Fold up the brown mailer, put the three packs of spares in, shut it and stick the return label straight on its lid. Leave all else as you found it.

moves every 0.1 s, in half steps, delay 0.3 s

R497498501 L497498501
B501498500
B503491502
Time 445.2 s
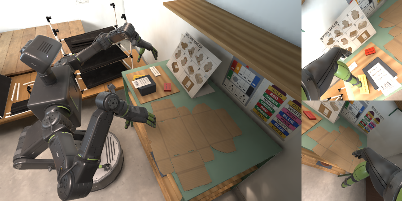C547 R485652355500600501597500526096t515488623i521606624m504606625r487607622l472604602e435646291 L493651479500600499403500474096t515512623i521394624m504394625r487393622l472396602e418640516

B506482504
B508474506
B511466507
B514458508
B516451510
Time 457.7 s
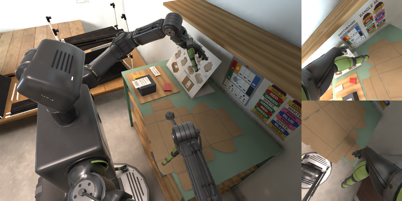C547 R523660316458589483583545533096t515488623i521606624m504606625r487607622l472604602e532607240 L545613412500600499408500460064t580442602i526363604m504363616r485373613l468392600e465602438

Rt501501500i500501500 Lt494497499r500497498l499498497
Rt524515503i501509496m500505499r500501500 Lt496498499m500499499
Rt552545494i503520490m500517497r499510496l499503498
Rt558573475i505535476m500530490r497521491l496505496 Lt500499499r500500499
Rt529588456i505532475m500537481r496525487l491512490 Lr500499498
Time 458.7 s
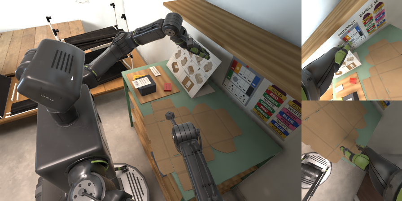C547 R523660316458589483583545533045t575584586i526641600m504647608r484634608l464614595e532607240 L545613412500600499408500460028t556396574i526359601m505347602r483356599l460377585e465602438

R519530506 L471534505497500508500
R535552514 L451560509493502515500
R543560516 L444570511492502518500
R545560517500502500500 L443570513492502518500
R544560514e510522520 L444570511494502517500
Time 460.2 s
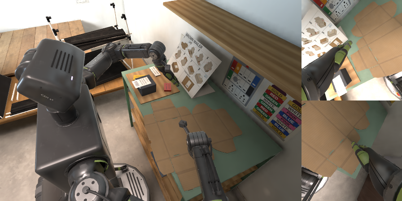C547 R538680321458589484583545532028t556604575i526641601m505653602r483645597l461620588e535616245 L511657418465592486414462466028t556396574i526359601m505347602r483358601l460377585e442624451

L517582506
L514548503500500500500
hold
hold
hold
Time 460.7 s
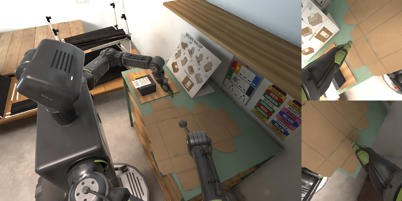C547 R538680321458589484583545532028t556604575i526641601m505653602r483645597l461620588e535616245 L510678420458589484417455468028t556396574i526359601m505347602r483358601l460377585e440631451

hold
hold
L498496499
hold
hold
hold
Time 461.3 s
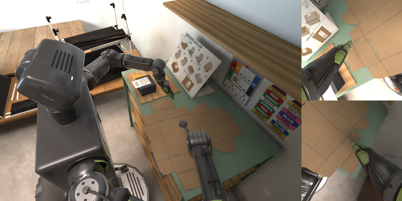C547 R538680321458589484583545532028t556604575i526641601m505653602r483645597l461620588e535616245 L510680420458589484417455468028t556396574i526359601m505347602r483358601l460377585e440632451

R520530496 L519530494
R540562492 L539560492
R536570493 L534568492
R518556497500500500500 L516554497
R501538498 L501536498
R494522498 L496522501
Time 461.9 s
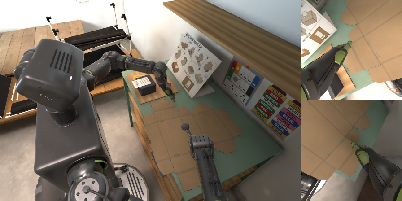C547 R544688321457589484583546532028t556604575i526641601m505653602r483645597l461620588e535621245 L515688420458589484417455468028t556396574i526359601m505347602r483358601l460377585e445636448

R496516501 L497516501
R498518499 L498516499
L499510497
R497512497
R499510497 L500504500
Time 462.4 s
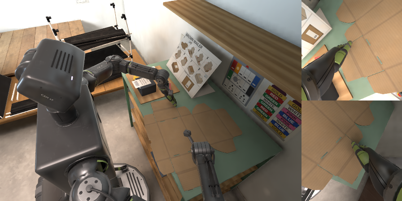C547 R545696321458590484584544532029t556604575i526641601m504654601r483645597l461620588e535624246 L516697420458589484417455468028t556396574i526359601m505347602r483358601l460377585e445639447

hold
R497508497m500499502 L498502499
R489504494 L489500496
R478500491m501498503e500492500 L477498492
R466498487497498508500 L456498487
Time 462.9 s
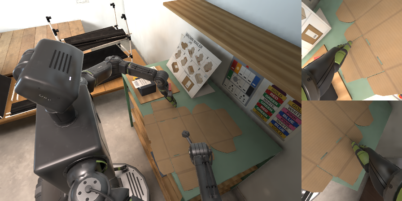C547 R545697321461591485585542532029t556604575i526641601m504654601r483645597l461620588e535624246 L516698420459590484416456468028t556396574i526359601m504346601r483358601l460377585e445639448

R459500484m501495506 L437498479499498502500m500503503
R455500483498498506500 L428498476499496502500m500503504
R453500482m500494506 L430498477m500503504e458490513
R455502483499498504500 L432500477499498504500e460488512
R461502485 L437500479
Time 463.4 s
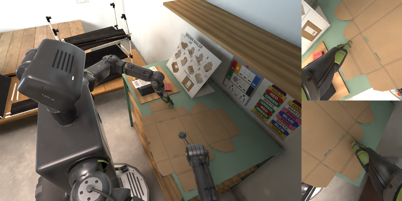C547 R540697319460590484584543533030t556604575i526641600m505657598r483645597l461621588e534623244 L508697417459590484416456467029t556396574i526359601m505345600r483358601l460377585e438639450

R473502491498498506500m500496505 L460500487
R487502496m500495505 L485500495m500503504
Rm500495506
Lm500504504
R499498497 L496496499m500506506
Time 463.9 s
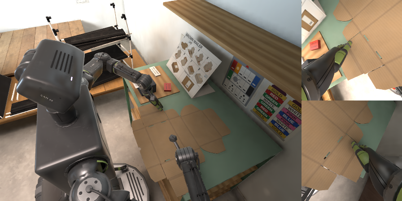C547 R530697315460590483583544534029t556604575i526641600m504654600r483645597l461621588e533624240 L493697411459590483417456466029t556396574i526359601m505346601r483358601l460377585e428637452

R518474497504504506500m501494506 L492476497498510499500m500505505
R537452496511510510500m501495506 L488456498499522497500m499502502
R540452494521514513500m500500501 L481464494498532493500m500498498
R532468494528514516500m500503497 L471486486499536491500m500497496
R525480494531516515500m500503496 L466498482499538491500
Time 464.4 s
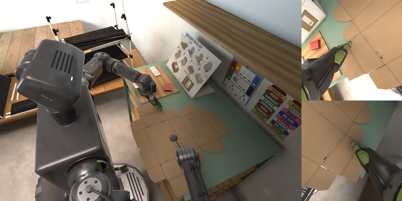C547 R532695315458589484583545534027t556604575i526641600m504651605r483645597l461621588e532623239 L492696411459590484416456468027t556396574i526359601m505350605r483358601l460377585e427636453

R525484494531516515500 L468500483499538491500
R525486496531516515500m500502498 L472502484499538491500m500499499
R523488495531514515500 L475502485499538491500
R523486495531514515500l499502497 L477502486499538491500
R523486493531516515500 L479502487499536491500
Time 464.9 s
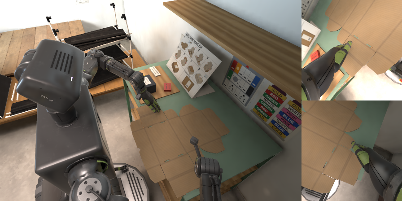C547 R540686315446584512581547535028t556604575i526641600m505652603r483645597l461621588e525622228 L485691408462593496407462498028t556396574i526359601m504347602r483358601l460377585e418633454

R523488493531516515500 L480502485499536491500
R521488494530516516500 L482502485499538491500
R522488499529514520500 L484502484499538491500
R521488501526514523500e498508499 L487504481497538491500
R523490501523514527500e504508506 L489510471494538492500
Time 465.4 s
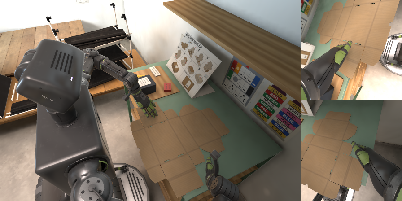C547 R547682315439567542579548538029t556604575i526641600m505654602r483645597l461621588e519625221 L480692405471596508410470531028t556396574i526359601m504347602r483358601l460377585e411631454

R522490503520512528500 L488516460494536494500
R522492505520512530500 L487520451494536494500
R520492504519512532500 L488522448492538493500
R520494503517510531500 L489522444490538492500
R522496503517510531500 L492522442490536492500e528522497
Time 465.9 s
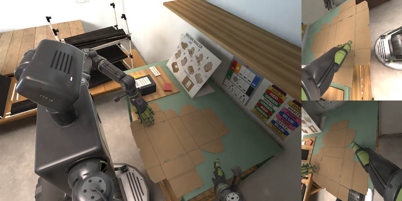C547 R554678317433538564571557540029t556604575i526641600m505654602r483645597l460621588e519628221 L477696397484598513426479564028t556396574i526359601m504347602r483358601l460377585e411633454

R522496503517510531500 L494522441492536493500e537524496
R522498503516510533500 L495524444492534493500
R524500504516510533500e508534521 L496526463495522496500
R522502503516510533500e505542523 L498528487
R522502503517510531500e504544525 L498528499
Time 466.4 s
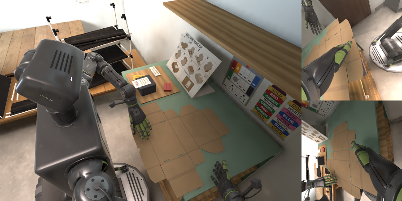C547 R560676318433510573558568544029t556604575i526641600m505654602r483645597l460621588e521633225 L476701383493599509449488585028t556396574i526359601m504347602r483358601l460377585e417638453

R523502501515510530500e503542524 L497528501
R523506501515510532500e500544525 L497532501
R525506500516510533500e499546529 L497530501500500500500r499498497
R525508500516510533500e498544531 L498518499r499498497
R520508504517510531500e497538528 Lr499498496
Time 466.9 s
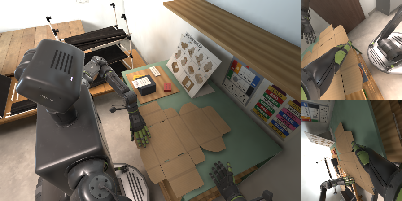C547 R568675319443476578538577551029t556604575i526641600m505654602r483645597l460621588e523646233 L476710378496600507457492590028t556396574i526359600m504346601r483357600l460377585e420644451

R506506525512506527500e495536528 L497500501
R493502546507504523500e492538525 Lr499497495
R487502557503502522500e489538526 Lr498498495
R487504559502502520500e491538528 Lr498498495
R487504559504502520500e492536531 Lr498498496
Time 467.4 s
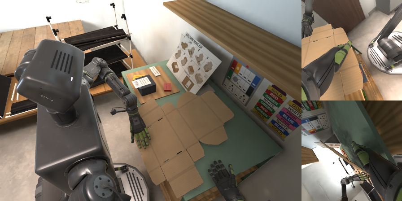C547 R573677320457453577522577559029t556604575i526641600m505654602r483645597l460621588e522654239 L476713378497600507457492590028t556396574i526359600m504347602r483356599l460377585e420644451

R485504558504502520500e492534531 Lr498499496
R485502558504500520500e489534534 Lr498501498
R487504553502500520500e489534534 Lr498501500
R491502533502502513500e491522522 Lr499501502
Lm499501501r500501503
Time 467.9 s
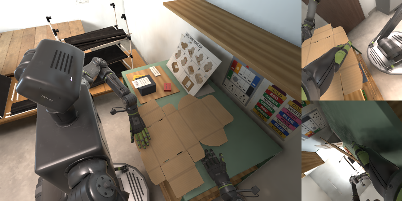C547 R571678336469443576507578562029t556604575i526641600m505654602r483645597l460621588e520664247 L476713379497600507457492590028t556396574i526359600m505346601r482353593l460377585e420644451

Lr500502503
Lm499501502r500502503
Lr500502503
Lr500502504
Lm499500500
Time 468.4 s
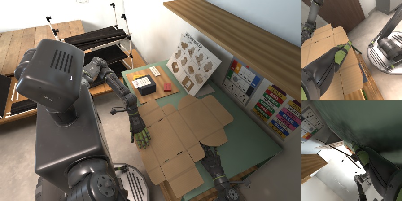C547 R569678343475439575500578563029t556604575i526641600m505654602r483645597l460621588e518669251 L476713378497600507457492590028t556396574i526359600m505347602r481354593l460377585e420644451

L500490500498498499500r500503504
L500474500494496498500r501503504
L504462499491494495500m500500499r500503504
L513462500487492494500m500499499
L534472501485488493500m500500499r500499500
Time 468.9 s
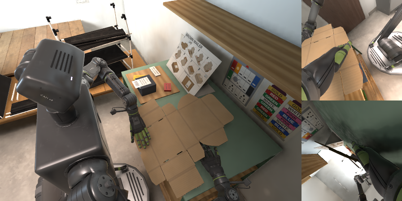C547 R569678343475439575500578563029t556604575i526641600m505654602r483645597l460621588e518669251 L476713379497600506457493590028t556396574i526359600m504347603r482354596l460377585e420644451

Rt499501500 L562488504484482491500r500498498
L583500504483478488500
L588504502483478488500
Rt501500500 L568504497486474491500r500501500
L532502487492468493500r500501500
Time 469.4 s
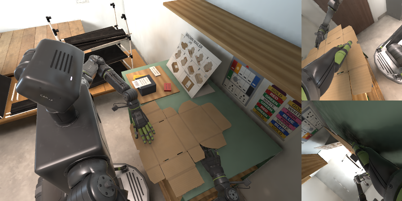C547 R569678343475439575500578563028t556604574i526641600m505654602r483645597l460621588e518669251 L484705379504600495448506585028t556396574i526359600m504347602r482355598l460377585e418641452

L501502477496464494500r500497496
L490500472497462495500
Rt498500500 L490502472499462496500
Rt498501500 L491502470499462496500
Rt498500500 L493502470499462497500e485562463
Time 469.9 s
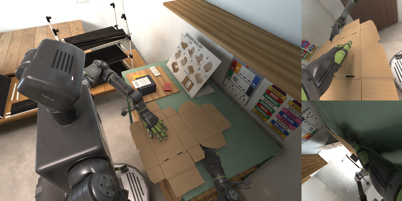C547 R569678343475439575500578563028t557604574i526641600m505654602r483645597l460621588e518669251 L498707376514598487426519565028t556396574i526359600m504347601r483360603l460377585e419651448

L494502468499462497500e491564457
L496502469501462498500e494568448
Rt499500500 L496504467501462498500e495572439
Rt503499500 L498508468501462498500e497570432
L500514468501462498500e497568425
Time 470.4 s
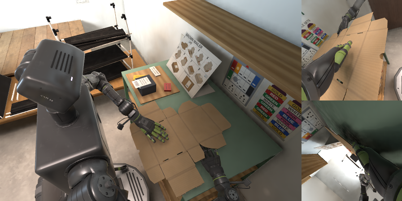C547 R569678343475439575500578563028t554604574i526641600m505654602r483645597l460621588e518669251 L496708368520598492409521536028t556396574i526359600m504347601r483358602l460377585e415668437

Rt503499501 L502522475501470498500
Rt502499501 L501534485501486498500
Rt500500501l500502498 L499540496
Rt497501500l500502497 L498546499m501501502r500498497
Rl500502497 L496542501m501501502r500499498
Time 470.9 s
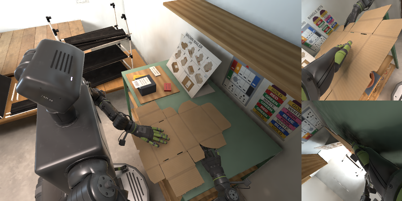C547 R569678343475439575500578563029t557603574i526641600m505654602r483645597l460621588e518669251 L497712360523597498403523506028t556396574i526359600m504347601r483357600l460377585e413683421

Rl499501498 L496530501i501500499m501501502r500500499
Li501503503m501503504
Rt498500501 L496520501m501504505r501502500
Rl500500499 Li501504503m501505506r501504503
R495492503502494494500t498500501l499500498 Li502504503m502505507r501503501
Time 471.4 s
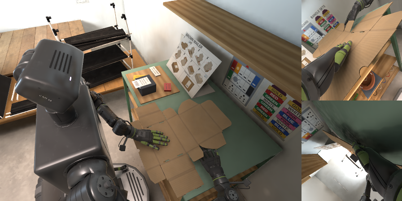C547 R569679343475439575500578563028t555604574i526641600m505653602r483645597l461623585e518669252 L497718360528596498404528505032t556396574i526355595m504343598r482353595l460377585e410683420

R485488506508486484500l500499499e502510526 Li502504503m502506508r501504503
R478486510513480475500t500500501l499501497 Li502502501m502507509r501503503
R475486511513478473500l499500497 Li502504502m502508509
R470480513514478471500t500500501l498502495 Li503501499m502508509r500503504
R463478517516478472500t500499501l498501496
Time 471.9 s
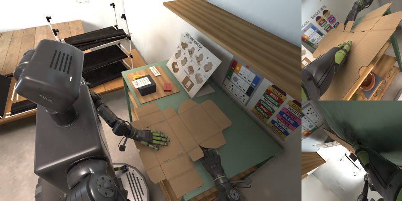C547 R567678343465440572503576565028t554605574i526641600m505653602r483645597l461623585e518670256 L498718360529596498404529505032t556396574i526355595m504343598r482354594l460377585e410683420

R454478517516480470500t500499501i500502497l499498500 L494516500502502513500i503500498m502509510r500504505
R446480516516482470500t501499501i500502497l500499500 Li501502500m503510511r501504506
R444484509518482470500l500499501 Li501502501m504511512
R447492501520480471500i500502496l500499503 Li500502503m504511512r501505507
R453498497520480473500i500500499l500498505 Li499502503m504511512r501506508
